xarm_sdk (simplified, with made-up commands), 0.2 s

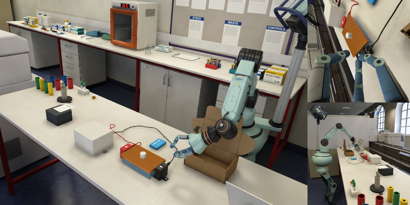R 503 -285 1027, 5 -77 -64, 19 64 -75, 18, tips 0 -33 146, 8 4 147, -8 4 147. Base. Camera 1448 -126 1697, -87 -26 -41, -31 95 5
arm.set_servo_cartesian([503.0, -284.9, 1026.6, -130.6, 10.2, 175.1])
arm.set_gripper_position(105)
arm.move_thumb(0.0, -33.1, 146.3)
arm.move_index(7.5, 4.2, 146.8)
arm.move_middle(-7.6, 4.2, 147.1)
base.move(0.0, 0.0, 0.0)

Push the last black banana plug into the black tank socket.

arm.set_servo_cartesian([499.3, -287.6, 1033.7, -133.2, 10.5, 175.9])
arm.set_gripper_position(223)
arm.move_thumb(0.0, -33.1, 146.8)
arm.move_index(26.5, 15.2, 146.8)
arm.move_middle(-26.0, 15.2, 147.1)
base.move(0.2, -0.2, 0.0)
